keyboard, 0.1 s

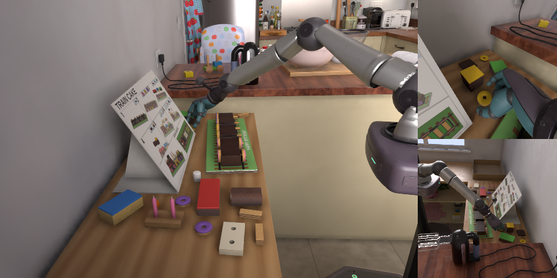R -92 462 1230, -45 86 -22, -43 0 90, 39, tips 15 9 124, 15 84 126, 7 43 74, -10 41 66, -21 39 59. Base. Camera 494, -2 40 92, 100 4 0

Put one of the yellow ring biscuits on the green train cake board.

> f4 s1 x5 thumb 0 2 0 index 0 -3 0
